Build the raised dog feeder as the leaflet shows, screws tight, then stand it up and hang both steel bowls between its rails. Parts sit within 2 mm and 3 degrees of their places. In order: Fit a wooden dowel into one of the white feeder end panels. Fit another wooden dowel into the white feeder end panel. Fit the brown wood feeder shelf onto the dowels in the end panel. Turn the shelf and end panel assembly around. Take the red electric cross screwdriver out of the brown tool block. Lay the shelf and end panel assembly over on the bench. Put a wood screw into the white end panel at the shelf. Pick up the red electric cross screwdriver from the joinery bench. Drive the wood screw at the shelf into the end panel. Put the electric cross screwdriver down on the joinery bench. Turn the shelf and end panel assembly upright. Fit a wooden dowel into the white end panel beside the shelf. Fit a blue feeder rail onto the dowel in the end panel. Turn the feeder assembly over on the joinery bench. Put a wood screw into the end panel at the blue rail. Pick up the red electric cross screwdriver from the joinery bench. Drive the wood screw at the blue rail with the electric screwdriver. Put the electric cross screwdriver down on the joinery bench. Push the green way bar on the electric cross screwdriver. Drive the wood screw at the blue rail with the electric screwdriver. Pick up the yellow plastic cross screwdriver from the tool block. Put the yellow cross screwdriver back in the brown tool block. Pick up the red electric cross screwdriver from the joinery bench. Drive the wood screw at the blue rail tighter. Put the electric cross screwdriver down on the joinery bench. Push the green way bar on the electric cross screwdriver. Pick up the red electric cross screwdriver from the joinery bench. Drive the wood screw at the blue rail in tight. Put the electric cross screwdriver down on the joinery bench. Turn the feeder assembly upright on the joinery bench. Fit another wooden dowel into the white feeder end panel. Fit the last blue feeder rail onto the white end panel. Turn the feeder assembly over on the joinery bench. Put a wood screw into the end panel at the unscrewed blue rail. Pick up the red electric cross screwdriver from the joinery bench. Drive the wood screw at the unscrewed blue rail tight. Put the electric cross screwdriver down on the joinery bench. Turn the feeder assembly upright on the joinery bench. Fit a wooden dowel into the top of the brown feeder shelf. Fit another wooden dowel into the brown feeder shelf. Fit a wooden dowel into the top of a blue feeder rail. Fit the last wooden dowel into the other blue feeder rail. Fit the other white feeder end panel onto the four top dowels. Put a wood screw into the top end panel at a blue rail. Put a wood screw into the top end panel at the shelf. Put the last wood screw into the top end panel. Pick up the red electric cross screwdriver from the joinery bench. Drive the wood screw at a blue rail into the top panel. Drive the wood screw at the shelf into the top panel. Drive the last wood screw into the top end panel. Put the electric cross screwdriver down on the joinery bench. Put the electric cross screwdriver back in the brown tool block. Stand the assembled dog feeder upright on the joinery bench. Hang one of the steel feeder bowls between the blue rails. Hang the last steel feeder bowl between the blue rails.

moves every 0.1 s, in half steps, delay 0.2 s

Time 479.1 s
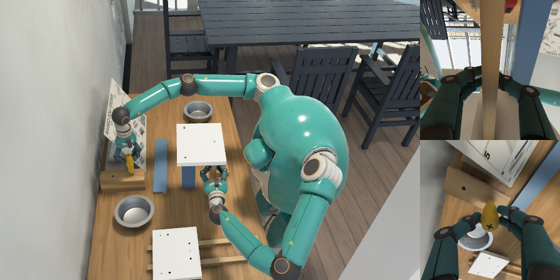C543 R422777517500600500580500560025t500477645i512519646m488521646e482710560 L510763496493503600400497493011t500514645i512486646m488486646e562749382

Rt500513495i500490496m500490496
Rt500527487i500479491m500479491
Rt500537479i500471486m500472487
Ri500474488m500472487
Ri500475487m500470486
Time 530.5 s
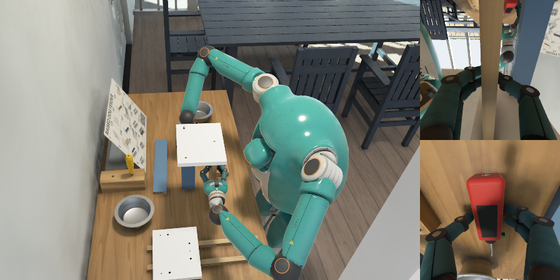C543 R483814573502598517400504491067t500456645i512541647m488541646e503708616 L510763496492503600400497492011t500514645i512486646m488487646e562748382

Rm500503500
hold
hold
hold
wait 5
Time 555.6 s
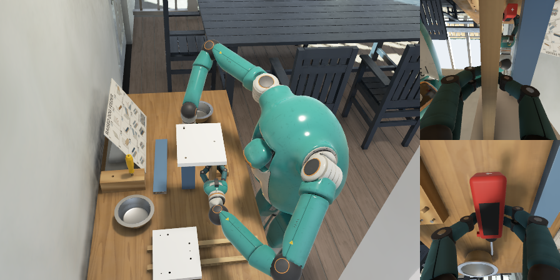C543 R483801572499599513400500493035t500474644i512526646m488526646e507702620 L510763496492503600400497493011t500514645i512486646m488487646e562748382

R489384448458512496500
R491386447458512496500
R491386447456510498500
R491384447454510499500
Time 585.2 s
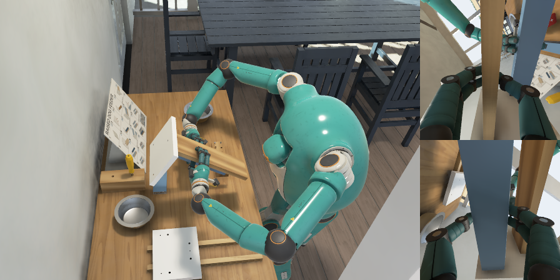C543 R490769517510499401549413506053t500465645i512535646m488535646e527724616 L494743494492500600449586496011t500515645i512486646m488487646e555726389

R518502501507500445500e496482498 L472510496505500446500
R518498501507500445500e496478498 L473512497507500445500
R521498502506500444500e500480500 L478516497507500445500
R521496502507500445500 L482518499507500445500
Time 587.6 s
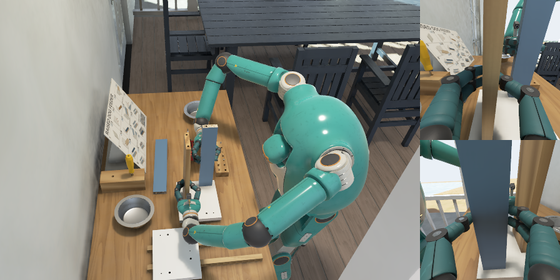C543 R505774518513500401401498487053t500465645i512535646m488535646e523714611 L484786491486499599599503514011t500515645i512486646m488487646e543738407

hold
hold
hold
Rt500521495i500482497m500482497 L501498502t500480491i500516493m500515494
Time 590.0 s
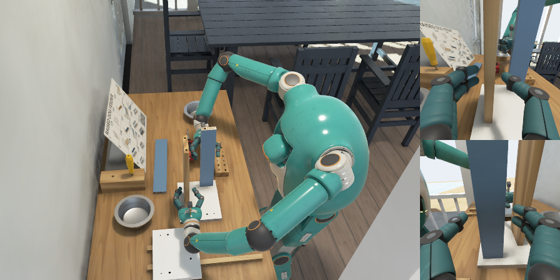C543 R504776526513501401401499487079t500451645i512548647m488548647e526715615 L485787481486499599599503514039t500529646i512472647m488473647e545738403

hold
hold
hold
hold
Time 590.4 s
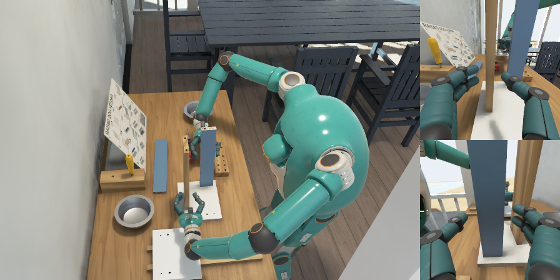C543 R504776526513501401401499487079t500451645i512548647m488548647e527715616 L486787476486499599599503515039t500529646i512472647m488473647e547737401

R511496515503502498500 L512496499500502500500t500491500i500508500m500509500
R524492537504504495500 L524494499497508500500t500496499i500503499m500503499
R543484562508508491500e556472563 L543488498496514501500t500484495i500512497m500513497
R560480585512512489500e591464587 L558484497496518501500t500495500i500505500m500505500
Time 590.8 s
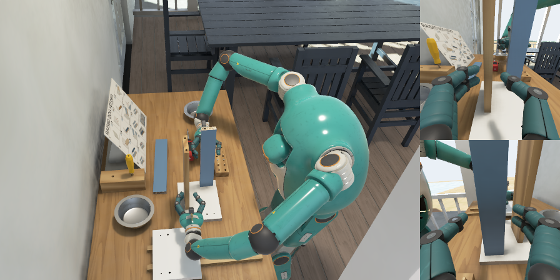C543 R505775528512502401401501488079t500451645i512548647m488548647e527714617 L488787476487499599599503513032t500525646i512475647m488476647e547737400

R571478600512514486500e609456588 L566482496494520499500t500498501i500503501
R573476603514514485500e621452577 L569480496494522499500t500500502i500502501m500502501
R572478601514514485500e630456566 L571486495494524499500t500498500
R569476601514512485500e637456551 L568478495496524501500t500483493i500513495m500514495
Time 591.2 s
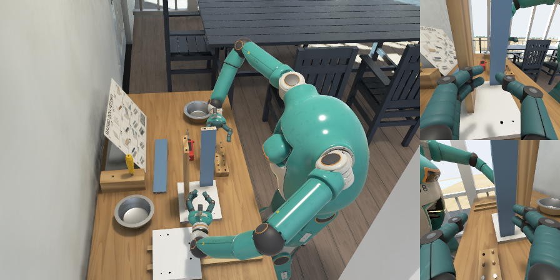C543 R518771547503509400401510498079t500451645i512548647m488548647e545706633 L501784476500503600600503500020t500518645i512481646m488482646e549731396

R571478604514512485500 L571482495494524499500t500499500i500502500m500501500
R571476604514512485500 L570480498493522500500t500494498i500505499m500506498
R571478600514512485500 L568484502492520499500t500508504i500496503m500494503
R566478593512512486500 L562488509492516496500m500496502
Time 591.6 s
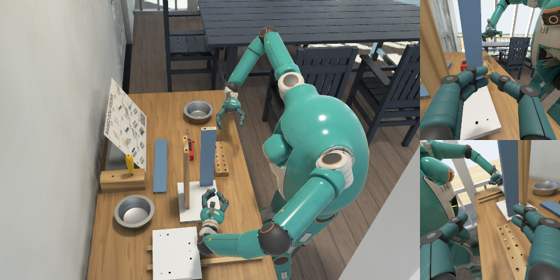C543 R533766569494520402403520510079t500451645i512548647m488548647e574696645 L516780475517507598599502483005t500511643i512488645m488489645e551723392

R549484571509508488500 L546498538489506488500
R533490548505506494500 L526512570483492477500e482486516
R514496522503502498500 L511522599479480471500i500499500
R503498508 L501530616475474466500
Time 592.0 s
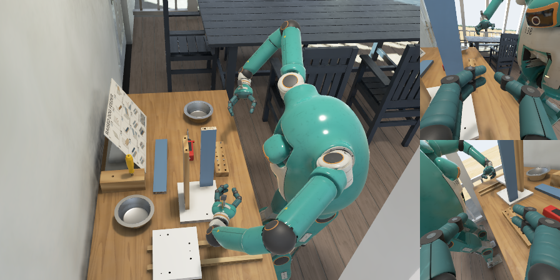C543 R545763587488529405406528521079t500451645i512548647m488548647e598687644 L528778481524513596597494476014t500516646i512485647m488485647e553717390

L497532621474470465500
L496530620472468466500
L501524599469470471500
L507518574461474477500
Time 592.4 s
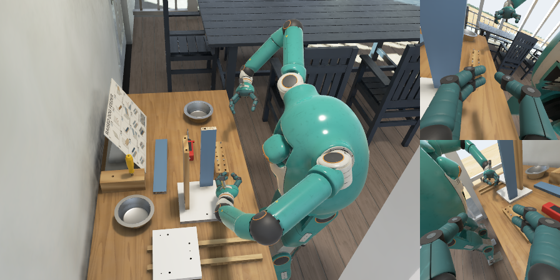C543 R546762589488530406406528521079t500451645i512548647m488548647e600686643 L528785505510526596595468499015t500517646i512485647m488485647e545719397

L513508545453478483500
L517502520448484491500
L518500507445488493500e470424557
L519500506442488493500
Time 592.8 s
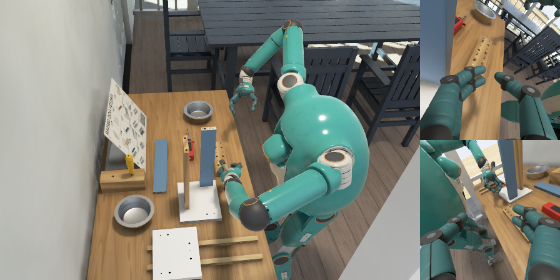C543 R546762589488530405406528521079t500451645i512548647m488548647e600686643 L530789519499557582586458530015t500517646i512484647m488485647e536713410

L522502506442490493500
L520502507442488493500
L513504515444486491500
L506508528445482493500
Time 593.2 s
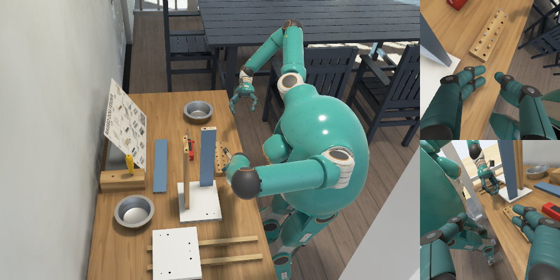C543 R546762589488530405406528521079t500451645i512548647m488548647e600686643 L534789520498583556581469549015t500517646i512484647m488485647e531700423

L491514559450476492500e501468660
L479520583456470490500e509500665
L475522588464470492500e514528641
L478520578474474495500
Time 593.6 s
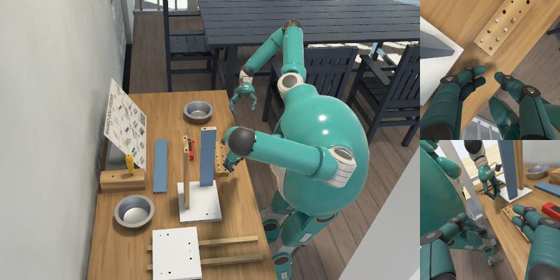C543 R546762589488530406406528521079t500451645i512548647m488548647e600686643 L533792528498598520570487570015t500517646i512484647m488485647e530688454

L484514556483480497500
L489508533489488498500
L492504516
L498502507498498501500
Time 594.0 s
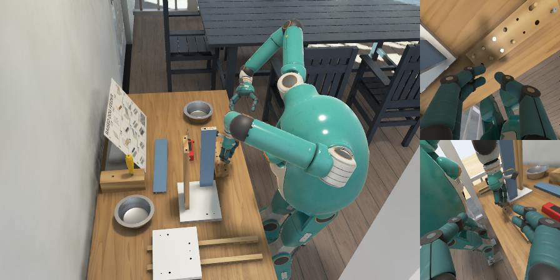C543 R546762589488530405406528521079t500451645i512548647m488548647e600686643 L529796542500600502557499582015t500517646i512484647m488485647e532695478

hold
hold
hold
L498500501
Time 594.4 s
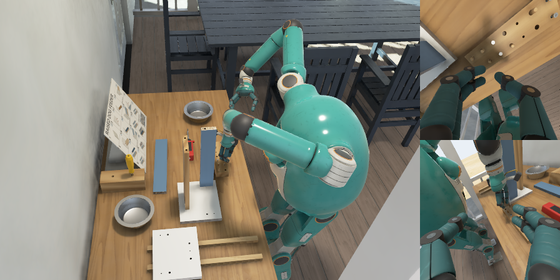C543 R546762589488530405406528521079t500451645i512548647m488548647e600686643 L528796543500600500555500583015t500517646i512484647m488485647e533697481

hold
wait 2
L500508500
L498518501
L497528502502502499500
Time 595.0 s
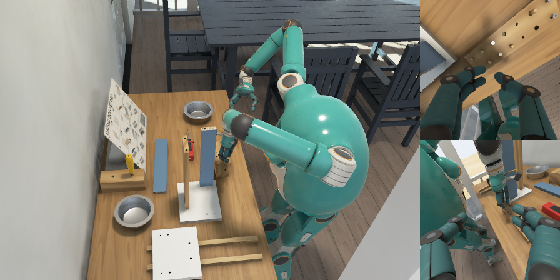C543 R546762589488530405406528521079t500451645i512548647m488548647e600686643 L528796543500600500555500583015t500517646i512484647m488485647e533697481

L492536503
L494534502
L497526502500500500500
L498516501
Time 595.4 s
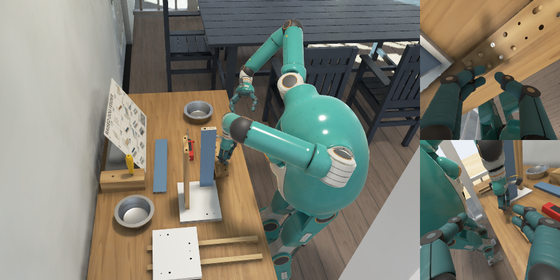C543 R546762589488530405406528521079t500451645i512548647m488548647e600686643 L527802544500600500556499583015t500517646i512484647m488485647e533702482

L500508500
L500504500
hold
hold
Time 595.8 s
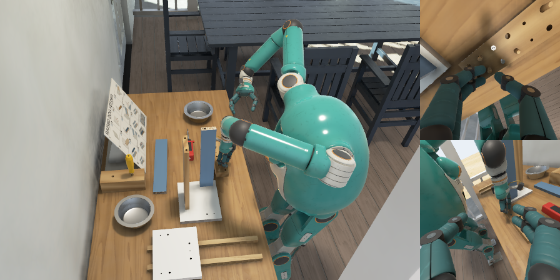C543 R546762589488530405406528521079t500451645i512548647m488548647e600686643 L527806544501600500556499583015t500517646i512484647m488485647e533705483

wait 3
L499502498
L499504498
L499506498
L502508499
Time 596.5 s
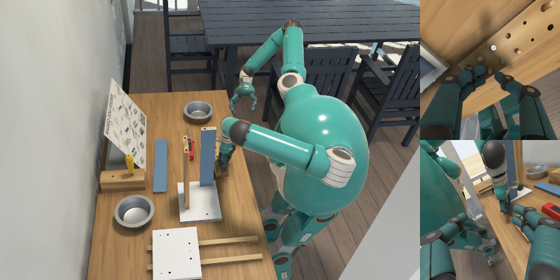C543 R546762589488530405406528521079t500451645i512548647m488548647e600686643 L527807544500600500556499583015t500517646i512484647m488485647e533705483

L502508499
hold
L500502500
hold
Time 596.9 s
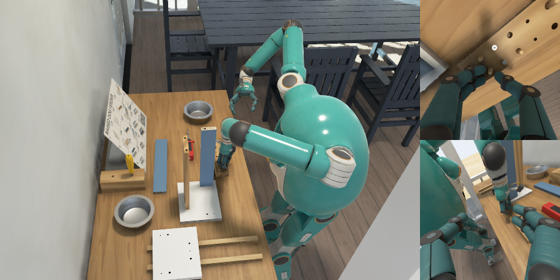C543 R546762589488530405406528521079t500451645i512548647m488548647e600686643 L527808544500600500556499583015t500517646i512484647m488485647e533706483

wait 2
Lt500495500i500505500m500505500
hold
Lt500494500i500505500m500506500
Lt500495500i500506500m500506500
Lt500495500i500505500m500506500
Lt500497500i500503500m500505500
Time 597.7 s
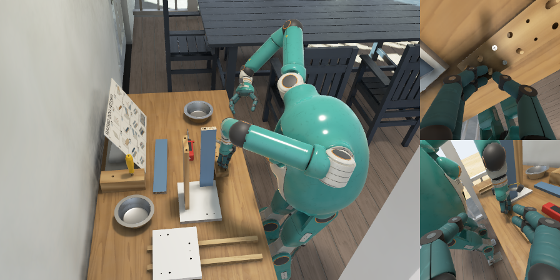C543 R546762589488530405406528521079t500451645i512548647m488548647e600686643 L527808544500600500556499583006t500512646i512489647m488489647e533706483

Lt500499499i500501499m500500499
hold
hold
hold
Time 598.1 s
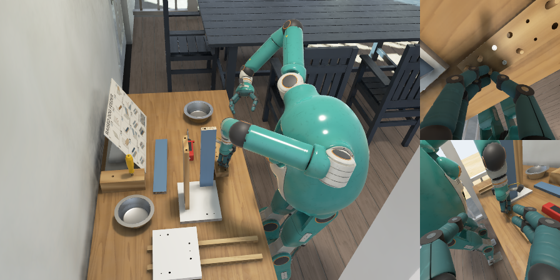C543 R546762589488530405406528521079t500451645i512548647m488548647e600686643 L527808544500600500556499583000t500509646i512490647m488494646e533706483

hold
hold
L500496500
L500490500
L498486501e502486503
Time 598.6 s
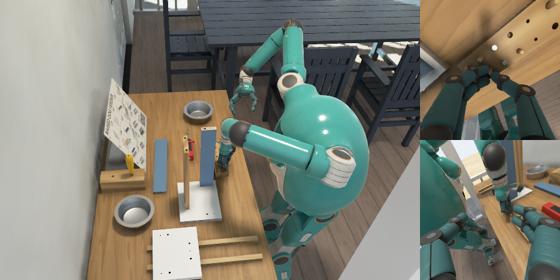C543 R546762589488530405406528521079t500451645i512548647m488548647e600686643 L527808544500600500556499583001t500510645i512490647m488493646e533706483

L500484500
L500482500
L500482500
L500484500
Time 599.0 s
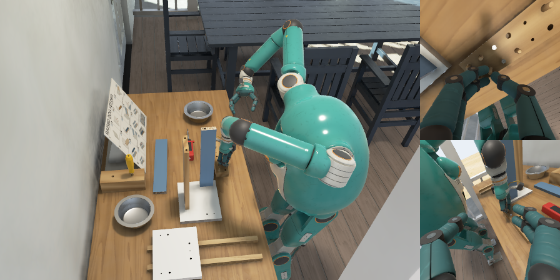C543 R546762589488530405406528521079t500451645i512548647m488548647e600686643 L527806544500600500556499583001t500510645i512490647m488493646e533704483

hold
L500496500
hold
hold
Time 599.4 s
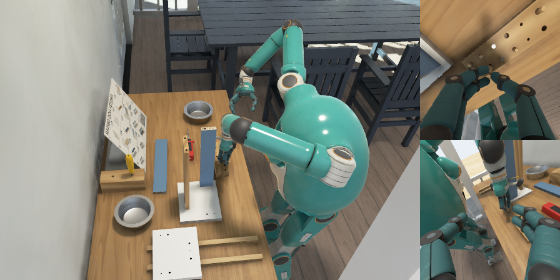C543 R546762589488530405406528521079t500451645i512548647m488548647e600686643 L527802544500600500556499583001t500510645i512490647m488493646e533702482

hold
L500496500
L500488500
L500474500
L504464495500502500500
L515458479500508500500
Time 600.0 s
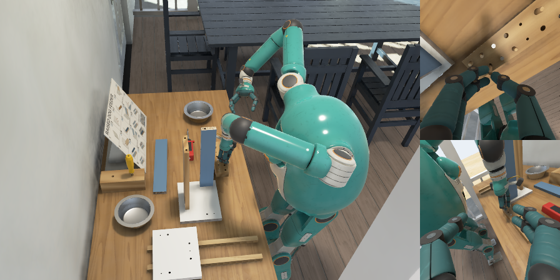C543 R546762589488530405406528521079t500451645i512548647m488548647e600686643 L527801544500600500556499583001t500510645i512490647m488493646e533701482

L528456464500516500500
L544460445499524498500e501440457
L554466431499530498500e502442452
L549472422500532500500
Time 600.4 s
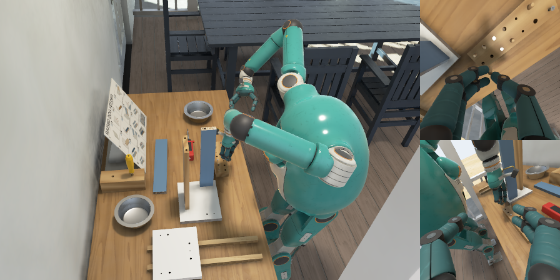C543 R546762589488530405406528521079t500451645i512548647m488548647e600686643 L530792540500600501561499579001t500510645i512490647m488493646e533693477

L537480418500530500500
L512492412499530498500i500502499
L487504411499528498500
L470512408499526498500
